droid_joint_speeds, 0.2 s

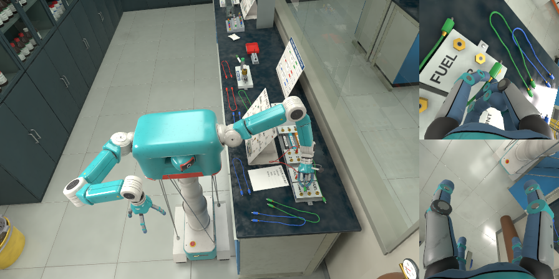R joints 90 43 -52 103 102 -110 -8, 401 -120 1186, 0 0 -100, 0 100 0, 126, tips 0 -73 123, 72 0 123, 0 72 123, -72 0 123. L joints 28 119 -113 102 57 41 -153, 160 656 919, 63 -11 -77, 76 -11 64, 0, tips 0 -16 97, 8 0 123, 0 16 71, -9 0 123. Torso joints 512. Base. Camera 942 216 2226, -67 -4 -74, 4 100 -8

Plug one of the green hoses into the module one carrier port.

[0.00, 0.00, 0.00, 0.00, 0.00, 0.00, 0.00, 0.00, 0.000, 0.000, 0.000, 0.000, 0.000, 0.000, 0.000, 0.000, 0.000, 0.000, 0.000, 0.000, -0.01, 0.07, 0.04, 0.04, -0.07, -0.01, 0.07, 1.00, 0.000, 0.000, 0.000, 0.000, 0.000, 0.000, 0.000, 0.000, 0.000, 0.000, 0.000, 0.000, 0.000, 0.000, 0.000, 0.00]
